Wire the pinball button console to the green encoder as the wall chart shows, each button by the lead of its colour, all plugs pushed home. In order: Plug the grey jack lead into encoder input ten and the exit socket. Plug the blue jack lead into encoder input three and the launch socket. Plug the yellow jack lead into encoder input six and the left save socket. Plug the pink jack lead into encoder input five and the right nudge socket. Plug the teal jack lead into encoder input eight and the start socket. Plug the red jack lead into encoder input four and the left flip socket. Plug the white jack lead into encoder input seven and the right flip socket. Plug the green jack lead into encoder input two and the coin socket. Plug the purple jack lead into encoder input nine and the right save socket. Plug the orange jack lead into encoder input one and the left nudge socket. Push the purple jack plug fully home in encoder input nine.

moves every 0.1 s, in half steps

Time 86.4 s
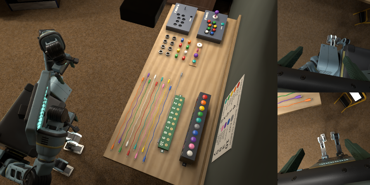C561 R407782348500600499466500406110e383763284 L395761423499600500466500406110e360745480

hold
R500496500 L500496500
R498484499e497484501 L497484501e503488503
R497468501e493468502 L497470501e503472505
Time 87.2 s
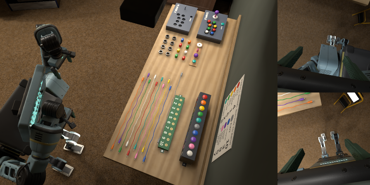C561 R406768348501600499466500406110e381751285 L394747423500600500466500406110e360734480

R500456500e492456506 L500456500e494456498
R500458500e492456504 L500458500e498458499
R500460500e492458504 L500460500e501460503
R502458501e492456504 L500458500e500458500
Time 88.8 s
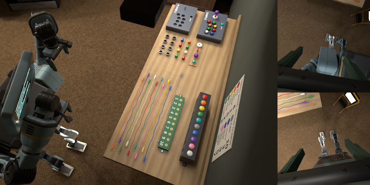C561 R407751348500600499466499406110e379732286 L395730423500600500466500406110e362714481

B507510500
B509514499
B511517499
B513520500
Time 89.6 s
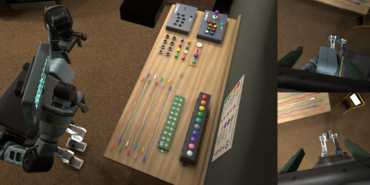C561 R424751361500600499466499406110e394732298 L413730436500600500465500406110e378714493

B521532499
B522534499
B522535499
B523536499
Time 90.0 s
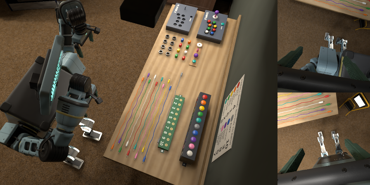C561 R439751372500600499466499406110e408732308 L428730446500600500465500406110e392714503

B524537499
B525538499
B525539499
B525539499
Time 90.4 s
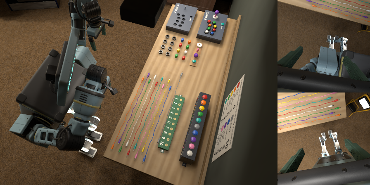C561 R455752384500600499465499406110e424732320 L444730458499600500465500406110e409714515

B525538499
B525537499
B524536499
B522535499
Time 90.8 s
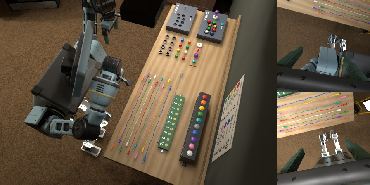C561 R471752395500600499465499406110e439732332 L460730470499600500464500407110e425714527

B521534499
B521533500
B520530500
B518528499
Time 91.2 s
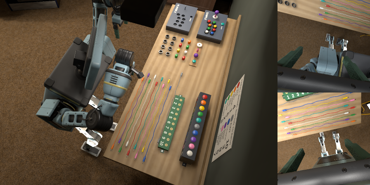C561 R484752405500600499465499406110e453732342 L474730480499600500464500407110e439714537

B516525499
B514522499
B513519500
B511517500
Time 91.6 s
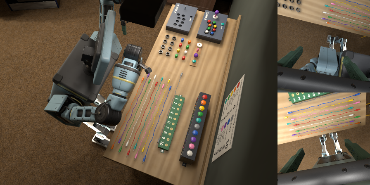C561 R492751411500600499465499406110e463732349 L482730486499600500464500407110e449714544

B509514500
B507510499
B504506499
B502503500
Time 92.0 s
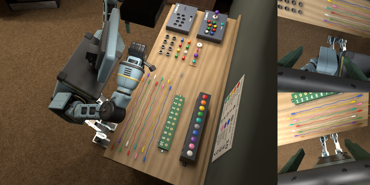C561 R497752414500600499465499406110e467732352 L487730489499600500464500407110e454714547

hold
hold
hold
R501504496500500500494
R506524481497500495500e487496475
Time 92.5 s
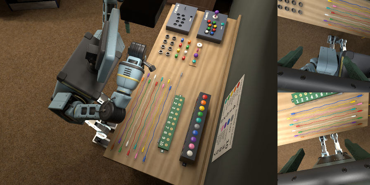C561 R497752414500600499465499406109e467732352 L487730489500600500464500407110e454714547

R513548464497500491485e475494452
R518566449496500486500e477510438
R521576440495500484491
R522580438493500483500
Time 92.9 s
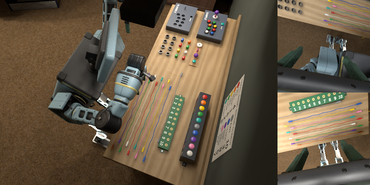C561 R501765404510599496465500406085e463735340 L487730489500600500464500407110e454714547

R522578438493500483491
R521580440493500481500
R521580440495502482491
R522580438495502484500e476542444
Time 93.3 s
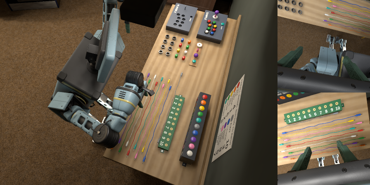C561 R505783390523597491464500407067e460745326 L487730489500600500464500407110e454714547

R522578438493500483490e474540450
R522578438493500483500e473544452
R522578438493500483492
R522578438493500483500
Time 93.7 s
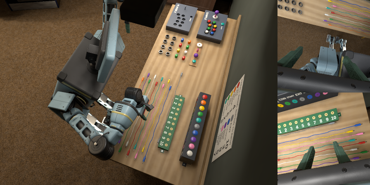C561 R510801376536592486465500406049e454755316 L487730489500600500464500407110e454715547

R523578440495500484491
R525578441495500484500
R526582443493500483496
R531582449493502483500e481546479
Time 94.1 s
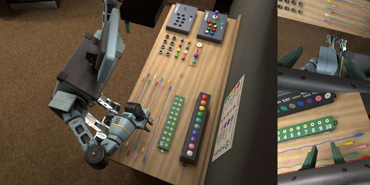C561 R515818363547587482465500406036e448767308 L487730489500600500464500407110e454715547

R535582456495502484500
R534568471495500488500
R530554484496500492500
R519528493499500496500
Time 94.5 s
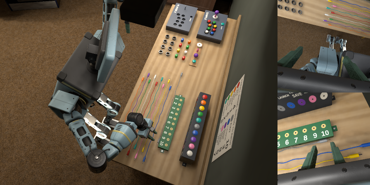C561 R523834356554581479464500407036e447776306 L487730489500600500464500407110e454714547

R505508497
hold
hold
R504514501
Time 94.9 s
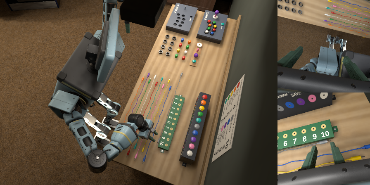C561 R523835356555581479464500407036e447777306 L487730489500600500464500407110e454714547

R510532501500498500500
R513542500
R513544500500498500500
R511538499
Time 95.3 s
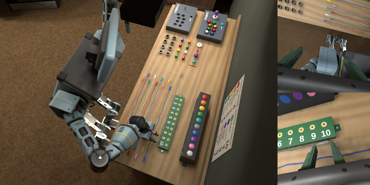C561 R526843356555581480466500406036e449781308 L487730489500600500464500407110e454714547

R509528497
R507518498
R504514499
R504508499
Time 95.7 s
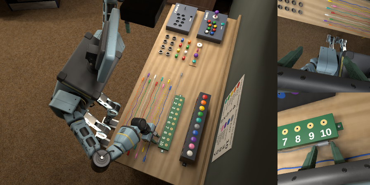C561 R527848356555581480466500406036e450784308 L487730489500600500464500407110e454714547

hold
R500500500
R500500500500498500488
hold
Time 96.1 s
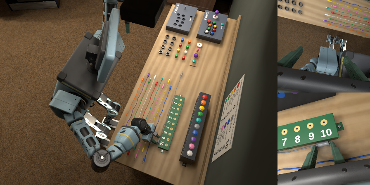C561 R527848356555581480466500406033e450784308 L487730489500600500464500407110e454714547

hold
hold
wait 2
R490498497
R480496492
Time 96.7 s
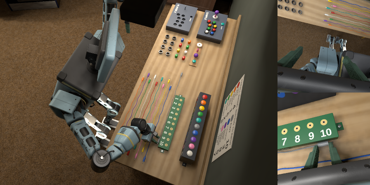C561 R527848355555581481467500406027e449784308 L487730489499600500464500407110e454714547

R472496476
R468498461
R470498449e450488472
R472500443
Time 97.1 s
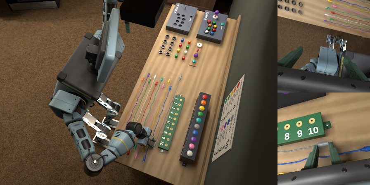C561 R521848349555581481467500406027e440782302 L487730489499600500464500407110e454714547

R473500445
R476502450
R482502463
R490504478500500500510
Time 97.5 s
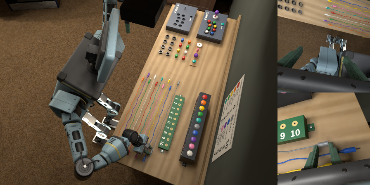C561 R515848337555581481467500406027e429782298 L487730489500600500464500407110e454714547

R497504489500502500508
hold
hold
R500496500
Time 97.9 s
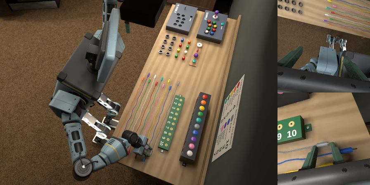C561 R515848336555581480466500406035e428782298 L487730489500600500464500407110e454714547

R497476501
R495454503
R492448504
R493456502
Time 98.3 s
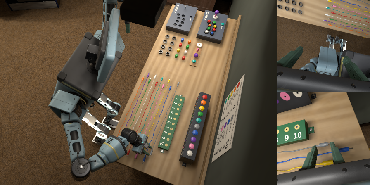C561 R514840336555581480466500406035e427779297 L487730489500600500464500407110e454714547

R496474501
hold
hold
hold
hold
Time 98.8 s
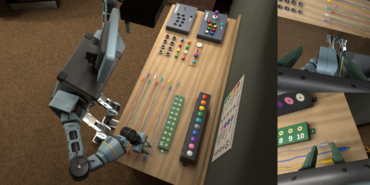C561 R513837336555581480466500406035e426778297 L487730489499600500464500407110e454714547

L503500503498498499500
L506502508496494499500
L510502514496490499500
L515502519494486498500
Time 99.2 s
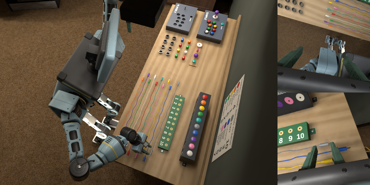C561 R513837336555581480466500406035e426778297 L488731491500600498468498405110e454716549

L519504525490482499500
L524508531488480498500e496522526
L529510536488476498500e494526527
L533512542485472500500e499532531
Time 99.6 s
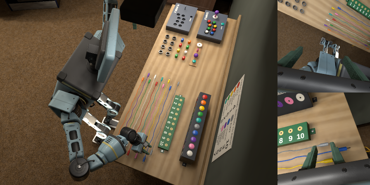C561 R513837336555581480466500406035e426778297 L493732497502599490483490402110e453721554

L536518545485470500500e502538534
L539522548485468502500e504542535
L543528549482466503500e506548535
Re502492501 L547534550482464505500e508552536
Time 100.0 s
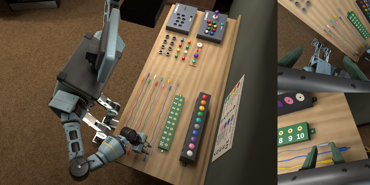C561 R513837336555581480466500406035e426778297 L503738509505597476512475404110e454730562

L549542551481464507500e512556535
L552550548481464507500
L556558543482464509500
L558564537481464513500
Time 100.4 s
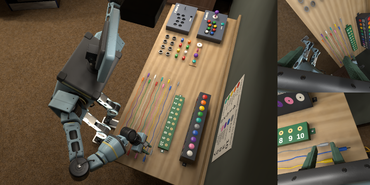C561 R513837336555581480466500406035e426777297 L514747518507593465536465413110e458744570

L560572529483464516500
L562578517486466517500e539568516
L563582505488468517500e545572512
L564586495488470519500e551568503
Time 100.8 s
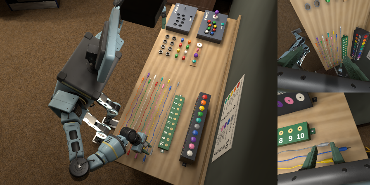C561 R513837336555581480466500406035e426777297 L529767523505589454564462434110e467759574

L562586482492472520500e553566498
L560586469496476520500e562562490
L559586458498480520500e562556482
L557586446500482519500e566550477
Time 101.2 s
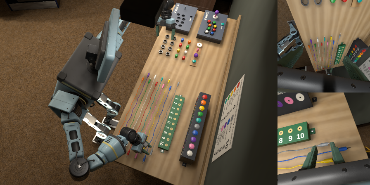C561 R513837336555581480466500406035e426777297 L541784517500587451579470446110e480773571

Re501498498 L551582436505484518500e566544468
L545578430509488518500e568534465
L540574425514490515500e573526454
L533570422517492514500e567520452
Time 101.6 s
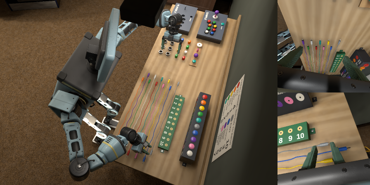C561 R513837336555581480466500406035e426777297 L552803499492590458588487454110e495781563

L528566425519494512500e565516447
L523560427522498509500e564506442
L520552431525498506500e561496439
R500500500 L516544434529498503500e555494438
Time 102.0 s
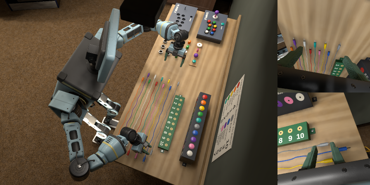C561 R513837336555581480466500406035e426777297 L557816483486596475589501455110e509783550

L515538440530500499500e552488434
L514534448529498494500e544482438
L514528454528498492500e537480442
L515522459528500490500e532476443
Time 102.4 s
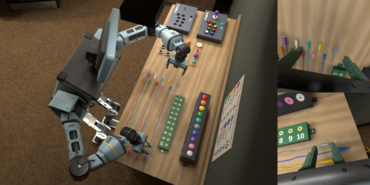C561 R513837336555581480466500406035e426776297 L560823473489599494590508457110e520779536

L517516466527498487500e527474446
L517510472528498486500e522472448
L516504476526498485500e520476450
L517504480522498484500e516476455
